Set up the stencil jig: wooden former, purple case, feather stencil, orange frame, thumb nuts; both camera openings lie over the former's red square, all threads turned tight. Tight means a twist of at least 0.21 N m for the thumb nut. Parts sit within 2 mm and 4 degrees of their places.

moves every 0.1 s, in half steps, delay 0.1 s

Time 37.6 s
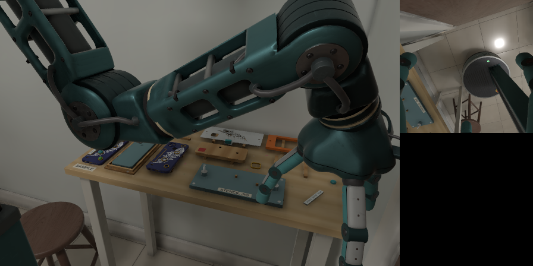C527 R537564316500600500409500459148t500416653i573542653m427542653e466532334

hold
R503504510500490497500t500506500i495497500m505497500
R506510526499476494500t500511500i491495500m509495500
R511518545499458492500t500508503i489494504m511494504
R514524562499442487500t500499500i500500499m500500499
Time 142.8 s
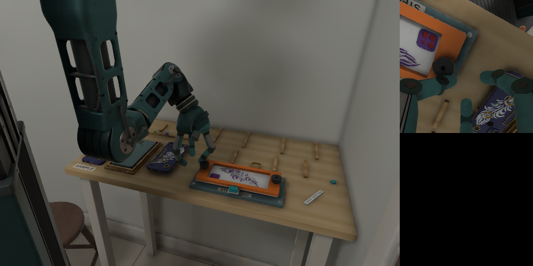C527 R492605419500600500409500540041t500476651i527516653m473516653e453559365

R518502476t500488503
R511502468t500488503
R502502464t500490502
R492502464
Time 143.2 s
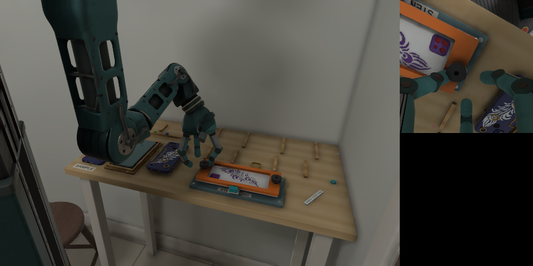C527 R496605418501600501408500540048t500466653i527516653m473516653e452559364

R486500472t500501500
R481500481t500504499
R480502490t500506499
R478500499t500507499
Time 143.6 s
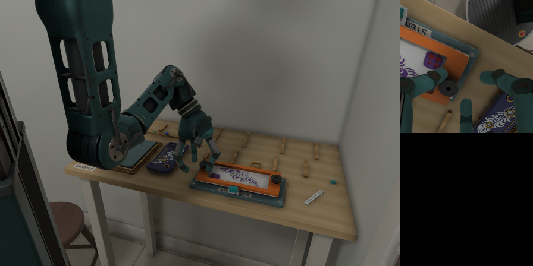C527 R493605411500600500409500541052t500460654i527516653m473516653e450559360

R478500506t500509498
R479500512t500511498
R483500523t500512498
R490498530t500511498
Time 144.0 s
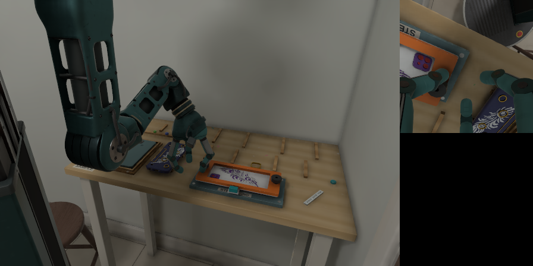C527 R489606411500600500409500541048t500465653i527516653m473516653e450559358

R499500529
R507500528t500502499
R515500521t500499500
R520500517t500496501
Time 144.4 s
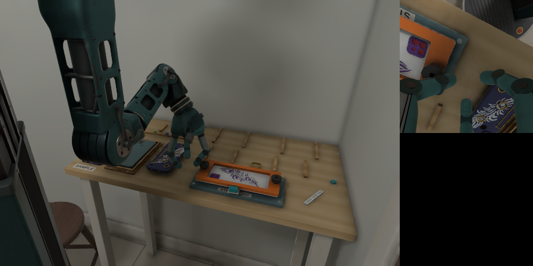C527 R488605417500600500409500541042t500475651i527516653m473516653e452559362

R521500508t500494501
R525500503t500492502
R526500494t500491502
R523502485t500489503
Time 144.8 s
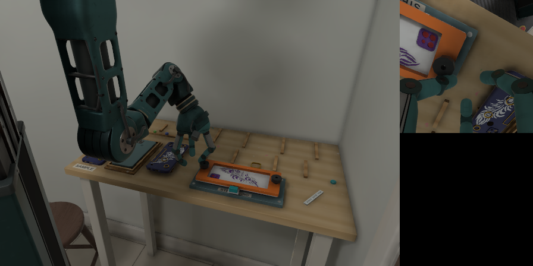C527 R492605419500600500409500540041t500476650i527516653m473516653e453559365

R518502476t500488503
R510502470t500488503
R503502475
Rt500497501
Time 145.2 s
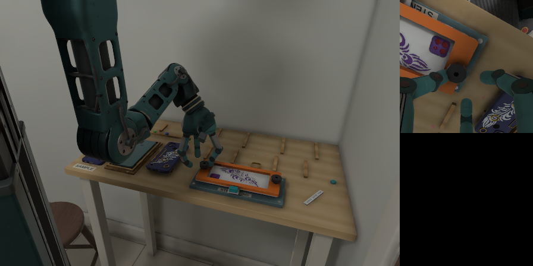C527 R496605416501600500408500540050t500463653i527516653m473516653e452559364

Rt500501500
Rt500503500
Rt500505499
R498502496t500507499
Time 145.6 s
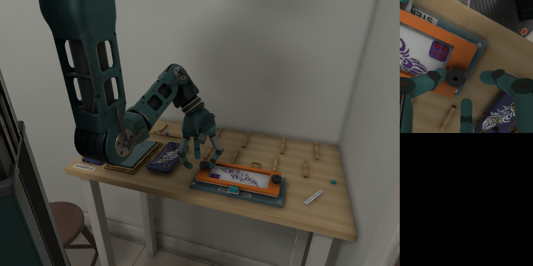C527 R496605416501600500408500540051t500461654i527516653m473516653e452559363

R495502486t500508499
R491500479t500509499
R485500477t500509498
R479500482t500510498
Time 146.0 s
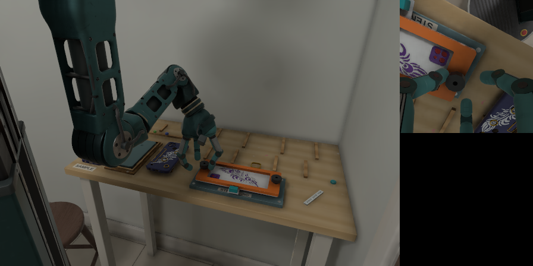C527 R495605413501600500409501540050t500463654i527516653m473516653e451559362

R474502488t500511497
R472502497t500512497
R474500508t500512496
R478498516t500512497
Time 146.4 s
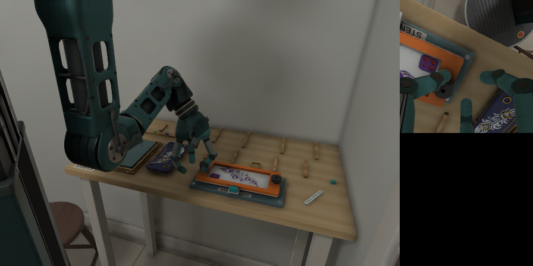C527 R491606410500600500409501541047t500467653i527516653m473516653e450559358

R485498524t500508497
R493500527t500503499
R500500527t500499500
R506500522t500494502
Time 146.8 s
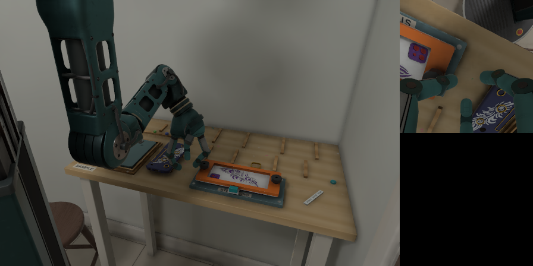C527 R488605414501600500409500541040t500477650i527516653m473516653e451559360

R510500517t500493502
R517500515t500491503
R523500509t500491503
R526502504t500490503
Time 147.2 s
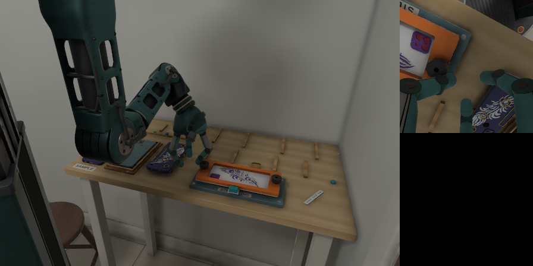C527 R490605419500600500409500541042t500475651i527516653m473516653e452559364

R526502494t500489503
R523502482t500488503
R517502473t500489502
R508502469t500491502
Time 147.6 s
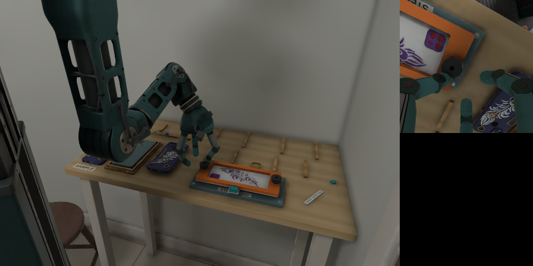C527 R495605419501600501408500540046t500468653i527516653m473516653e453559365

R499502467t500495501
R491500471t500500499
R486500475t500503499
R483500483t500506499
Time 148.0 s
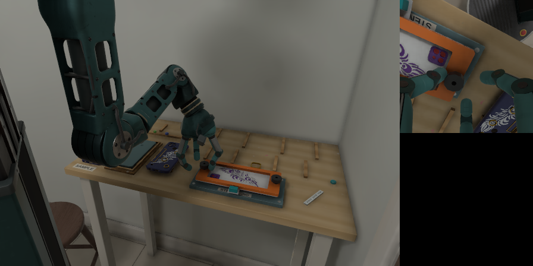C527 R495605414500600500408500540052t500460654i527516653m473516653e451559362

R480502490t500507499
R477502498t500509499
R476500505t500510498
R478500513t500511498
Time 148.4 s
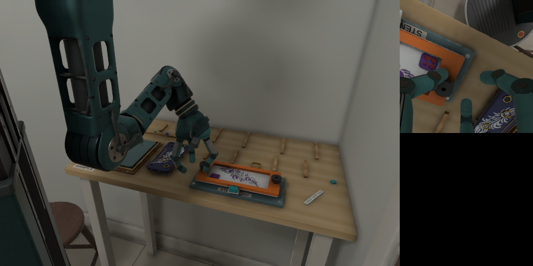C527 R491605411501600500409501541051t500462654i527516653m473516653e450559358

R483500523t500511498
R492500529
R499498532t500505499
R506498529t500501499
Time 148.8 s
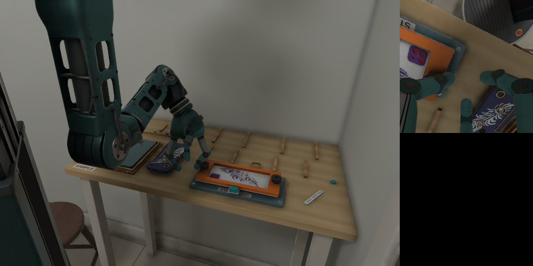C527 R488605414500600500409500541043t500474652i527516653m473516653e451559359

R513500522t500498500
R518502516t500496501
R521500508t500495501
R523500502t500493502
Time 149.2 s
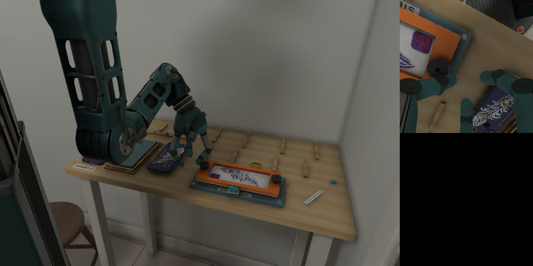C527 R490605419500600500409500541041t500476650i527516653m473516653e452559364

R526500494t500491502
R522502487t500490503
R518502476t500488503
R510502470t500488503
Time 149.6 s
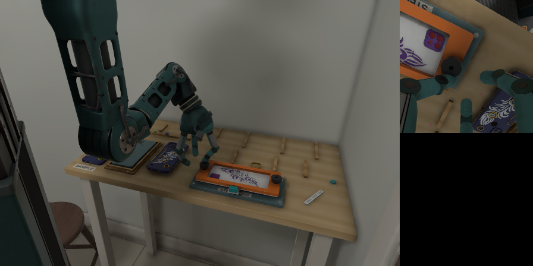C527 R494605419500600501408500540043t500473651i527516653m473516653e453559365

R500502466t500490503
R492502464t500495501
R486502472t500501500
R481502481t500504499
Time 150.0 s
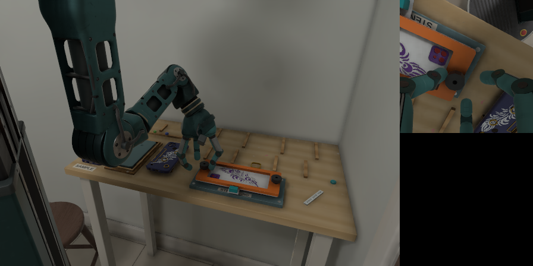C527 R495605413500600500408500540052t500460654i527516653m473516653e451559362

R479500492t500505499
R477500498t500507499
R476500505t500509499
R478500513t500510498
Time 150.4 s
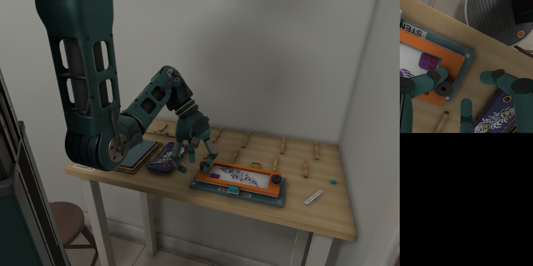C527 R492605411501600500409501541052t500460654i527516653m473516653e450559358

R483500523t500511498
R490500530t500511497
R499498532
R508498530
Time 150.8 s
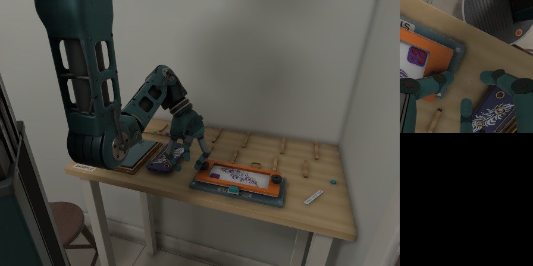C527 R488605414500600500409500541043t500473651i527516653m473516653e451559359

R507500518
Rt500497501
Rt500495501
Rt500494502
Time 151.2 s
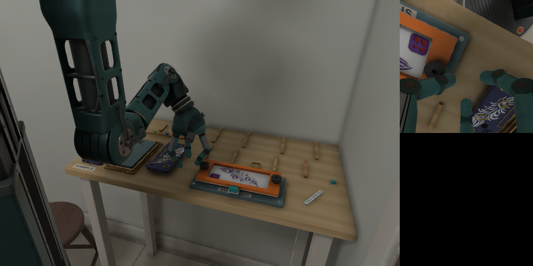C527 R489605417500600500409500541042t500474651i527516653m473516653e452559363

Rt500494502
R506502502t500494502
R510502503t500493502
R514502505t500492502
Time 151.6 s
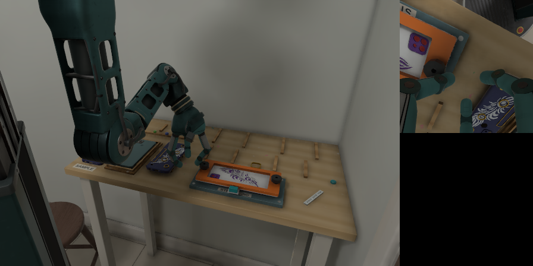C527 R488605418500600500409500540043t500473651i527516653m473516653e452559363

R515502506t500491502
R516502505t500490502
R517502500t500489503
R518502496t500488503
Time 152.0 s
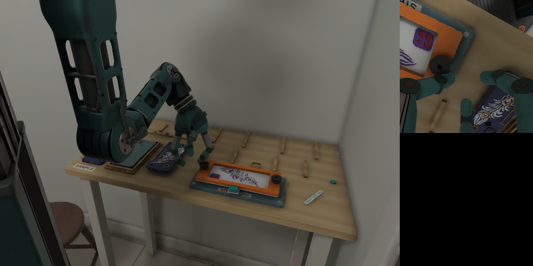C527 R491605419500600500408500540043t500473651i527516653m473516653e453559365

R516502492
R514502488t500488502
R512502484
R510502483t500492501
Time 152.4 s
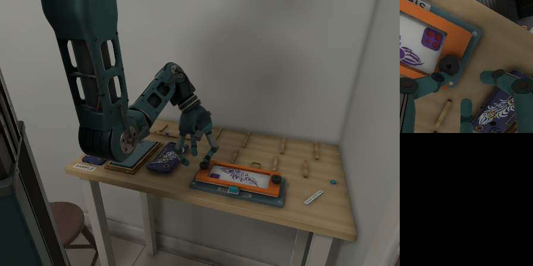C527 R493605420500600501408500540047t500467653i527516653m473516653e453559366

R507502483t500495501
R503500482t500498501
R503500482t500501500
R500500483t500503500
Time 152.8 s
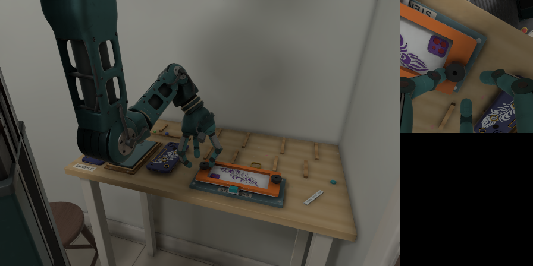C527 R495605417500600500408500540051t500461654i527516653m473516653e452559365

R497502483t500505499
R496500485t500507499
R495500486t500508498
R492500487t500509498
